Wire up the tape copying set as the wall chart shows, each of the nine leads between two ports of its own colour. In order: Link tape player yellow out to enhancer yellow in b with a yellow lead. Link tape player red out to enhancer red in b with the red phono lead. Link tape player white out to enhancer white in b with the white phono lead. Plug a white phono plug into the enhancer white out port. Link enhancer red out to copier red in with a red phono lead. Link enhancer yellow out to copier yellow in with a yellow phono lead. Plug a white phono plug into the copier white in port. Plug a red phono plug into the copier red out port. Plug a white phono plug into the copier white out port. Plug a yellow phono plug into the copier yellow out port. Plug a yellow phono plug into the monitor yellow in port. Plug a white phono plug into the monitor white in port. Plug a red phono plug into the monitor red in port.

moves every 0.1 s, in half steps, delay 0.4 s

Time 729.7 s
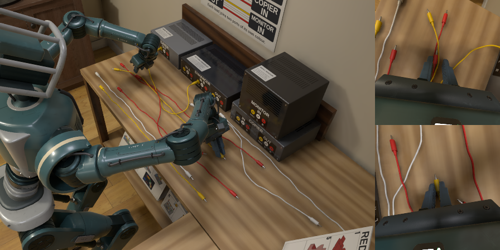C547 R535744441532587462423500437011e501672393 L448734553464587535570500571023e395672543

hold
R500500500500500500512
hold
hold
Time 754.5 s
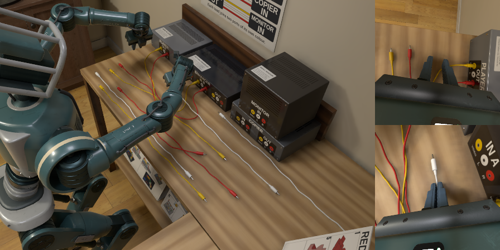C547 R486744538476587544588500547003e481692440 L444724582477587544588500547023e383667547

hold
hold
R500500500500500500520
hold
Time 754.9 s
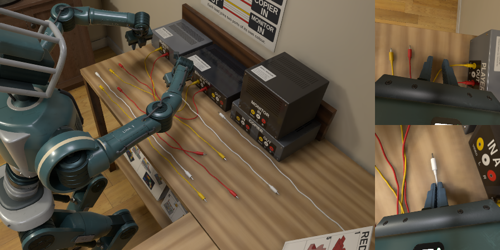C547 R486744538476587544588500547003e481693440 L444724582477587544588500547023e383667547

hold
hold
hold
hold
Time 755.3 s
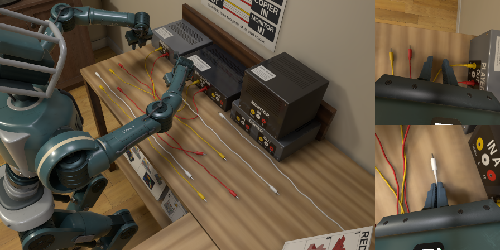C547 R486744538476587544588500547008e481693440 L444724582477587544588500547023e383667547

R500498500
R500490500500502500500 L503500499
R501476498500506500500 L505500496
R510458487500518500500 L511500490
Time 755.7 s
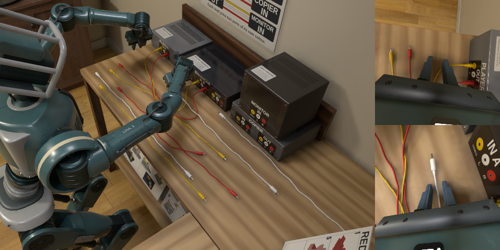C547 R486744538476587544588500547023e481693440 L444724582477587544588500547023e383667547

R522446471500530500500e543456449 L517502484e508500495
R543452442500546500500e559448419 L525502478e523498489
R560468417500558500500e563448398 L529502476500502500500
R571484398499564502500 L531502472
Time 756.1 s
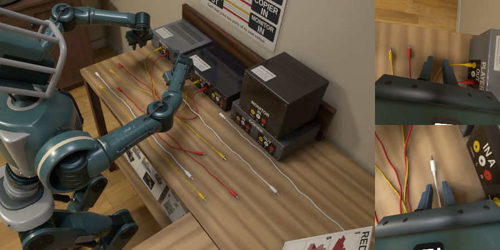C547 R486741537478587545590500544023e481692439 L445724582477587544588500547023e384667547

R574490390501566503500 L532502470
R576496387499568502500 L533506469
R576496387499568502500e519464408 L533504469500502500500
R576494387499568502500e511466417 L532504470
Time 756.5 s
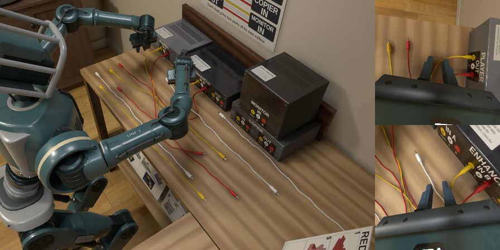C547 R496733524496586550599499510023e493682424 L450724577477587545589500547023e388667545

R577494385499568502500e506474421 L532504470
R577496385499568502500e503484427 L534504471500502500500
R578496384500570500500e500490434 L534504471
R578494384500570500500e497492440 L532504470
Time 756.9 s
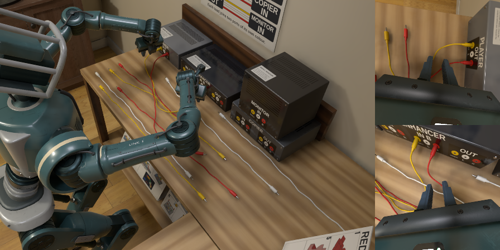C547 R511731503517586548595500468023e500674402 L456725571477587545589500546023e395667542

R578494384499568502500e496496446 L532504470
R577496385499566502500e495496455 L532504470500502500500
R579496386497566501500 L532502470
R577496385497568501500 L532504470
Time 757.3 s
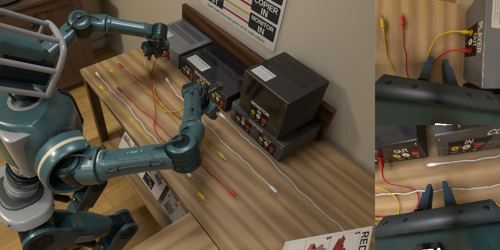C547 R529730476539586532562500422023e501670385 L464726565478587545589500545023e401668538

R577494385500568500500 L532506470
R577496385500566500500e496502479 L531508472499502502500
R577496385500566500500e497500489 L528508473
R575494389500566500500e500500500 L525512475
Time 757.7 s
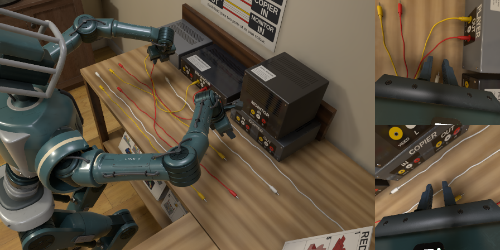C547 R546729451549587509518500402023e500670375 L471727558478587545590500545023e408670532

R573496388499566502500 L522516479
R567502394497564501500 L519518481
R559508407498560499500 L516520482
R542522434498552499500 L511518486
